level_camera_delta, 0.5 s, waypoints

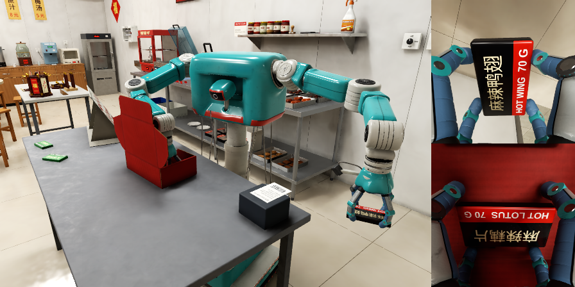R -205 531 1080, 0 100 0, 100 0 -2, 105, tips 0 -60 124, 59 0 124, 0 59 124, -59 0 124. L 390 431 629, 2 100 0, -29 1 96, 75, tips 0 44 123, 46 0 123, 0 -44 123, -47 0 123. Base. Camera 547, 0 35 94, 100 1 0

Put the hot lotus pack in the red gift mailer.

R510376511500500500505t500498500i503500499m500504498r497500499 L500500500500500500485t500489498i482505497m503514498r515505498 B500500500
